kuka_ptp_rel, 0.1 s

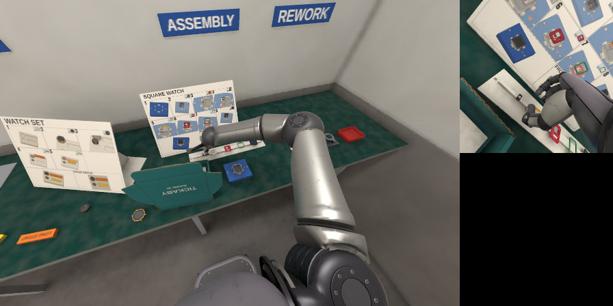R joints 104 29 54 88 -116 -42 79, 604 -63 57, -1 7 -100, 100 -1 -1, 12, tips 14 22 90, 14 57 92, 5 37 62, -8 34 55. Torso joints 798. Base. Head -19 51. Camera 124 -25 615, 60 -20 -78, -32 -95 0

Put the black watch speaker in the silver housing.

PTP_REL {A1 -0.95, A2 -0.59, A3 -0.29, A4 -0.87, A5 -0.77, A6 0.61, A7 0.68}
GRIP(12.1)
